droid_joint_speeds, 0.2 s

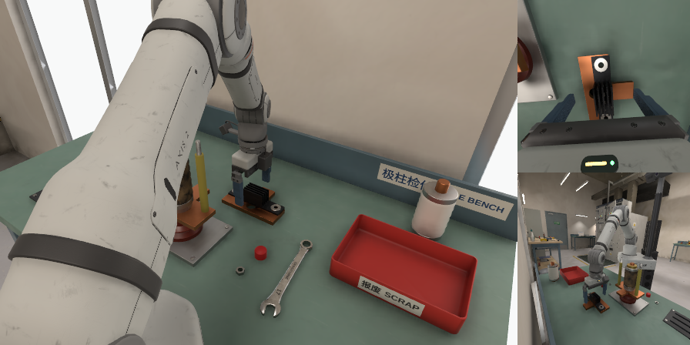R joints -61 58 79 0 44 -67, 368 562 51, 0 0 -100, 78 63 0, 110. Torso joints 526. Base. Camera 162 -135 594, 25 79 -56, 95 -30 0

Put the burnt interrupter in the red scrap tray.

[-0.18, -0.43, 0.28, 0.01, 0.15, 0.17, 0.17, 0.000, 0.000, 0.000, 0.00]
